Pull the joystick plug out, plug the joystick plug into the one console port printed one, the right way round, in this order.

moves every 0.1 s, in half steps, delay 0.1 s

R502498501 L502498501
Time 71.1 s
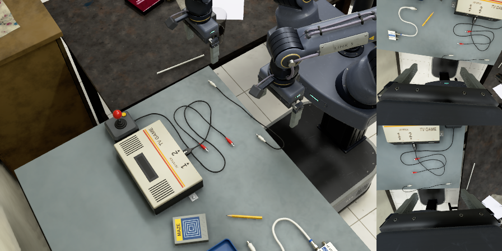C557 R493766487500600500442500582110e533690553 L541759427500600500442500582110e618688438

R501506493499500502500
R497518478496500505500
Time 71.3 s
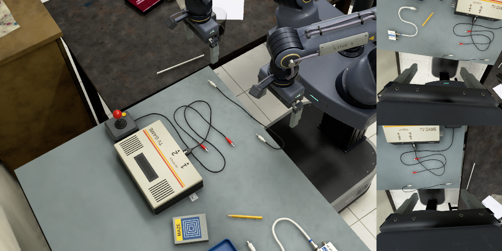C557 R493766487500600500442500582110e532690552 L541759427500600500442500582110e618688438

R493536457494502511500
R491550437490502515500
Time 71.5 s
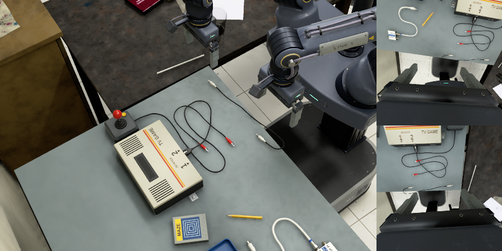C557 R492768484498600498442500582110e532690551 L541759427500600500442500582110e618688438

R490560429488502519500
R488564427486502517500
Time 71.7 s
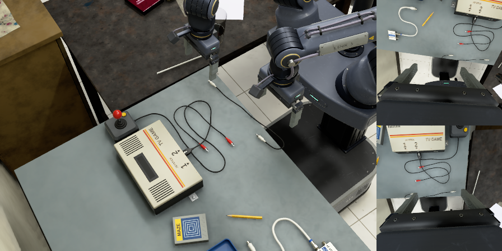C557 R491776474490599494443499582110e529692544 L541759427500600500442500582110e618688438

R488566427485504519500
R489568430487504520500
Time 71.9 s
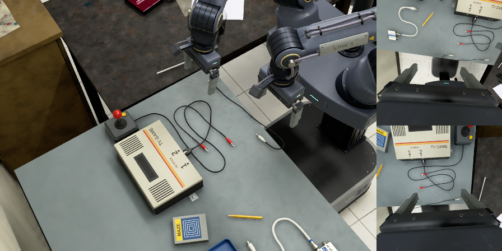C557 R489784466483598489444500583110e526693538 L541759427500600500442500582110e618688438

R489570433487502520500
R489572433485502519500
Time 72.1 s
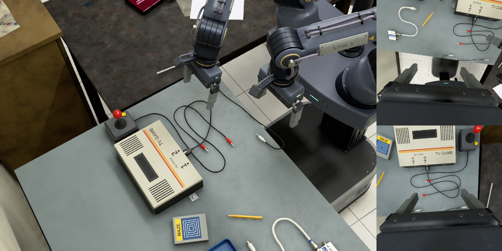C557 R488790461478597486445499584110e526694535 L541759427500600500442500582110e618688438

R490572439486502517500
R492576443488502519500
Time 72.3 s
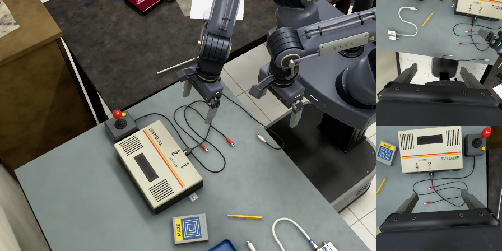C557 R486800452470594481446500584110e524698523 L541759427500600500442500582110e618688438

R493570451488502519500
R494562462489502514500
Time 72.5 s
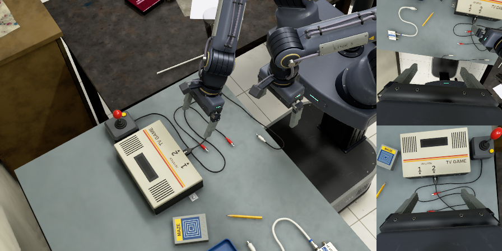C557 R485808446464591478447499585110e526701514 L541759426500600500442500582110e618688438

R494548475491502511500
R495534483494502508500
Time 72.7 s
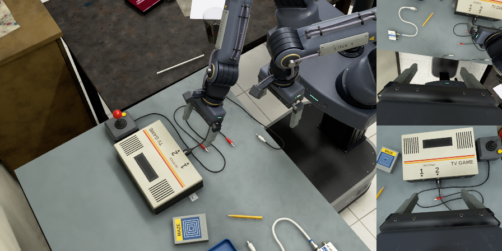C557 R485812444461589476447500585110e527703510 L541759426500600500442500582110e618688438

R497518490495500506500
R500508497
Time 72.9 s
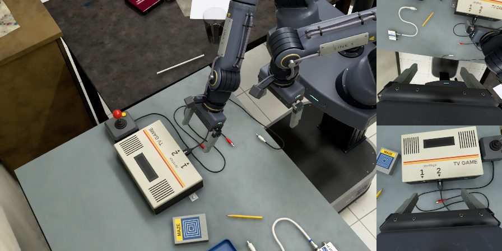C557 R484816442458587474447500585110e530705503 L541759426500600500442500582110e618688438

R502504501
hold
